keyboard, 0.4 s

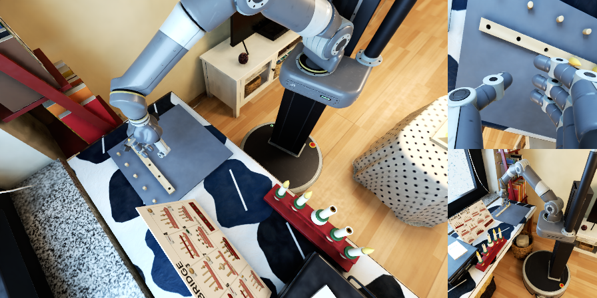R -290 678 387, -5 100 -7, -87 -1 49, 29, tips 0 -27 176, 30 25 178, 0 25 178, -30 24 178. Base. Camera 831, -4 87 50, 100 4 0

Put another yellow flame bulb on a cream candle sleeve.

> a90 f30 w46 k2 e6 j1
